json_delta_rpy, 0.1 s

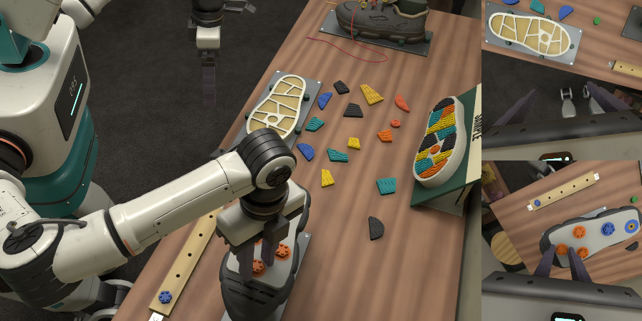R 509 -353 193, 0 0 -100, 81 59 0, 35. L 418 137 185, 0 0 -100, 0 -100 0, 128. Base. Camera 463 -767 897, 2 68 -74, 100 -1 2

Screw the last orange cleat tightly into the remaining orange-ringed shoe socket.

{"right": {"position": {"x": -0.3, "y": -0.9, "z": 0.1}, "rotation": {"roll": 0.0, "pitch": 0.0, "yaw": 12.8}}}
